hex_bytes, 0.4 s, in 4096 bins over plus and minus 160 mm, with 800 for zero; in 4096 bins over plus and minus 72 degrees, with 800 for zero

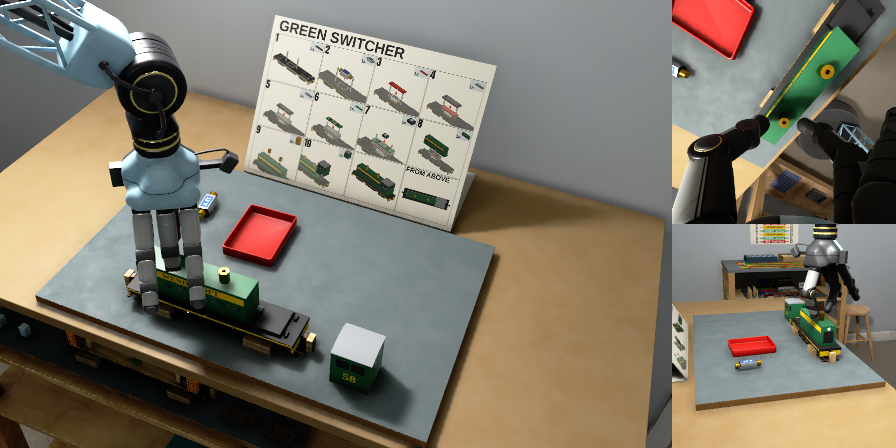R -204 719 754, 0 100 -1, 20 -1 -98, 36, tips 0 -31 176, 30 124 157, 0 28 178, -30 124 157. Camera 857, 3 66 75, 100 -5 0

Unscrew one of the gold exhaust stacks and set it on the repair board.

7FF7FE854800800800C908008168058007FC8048007DC8008007FC804
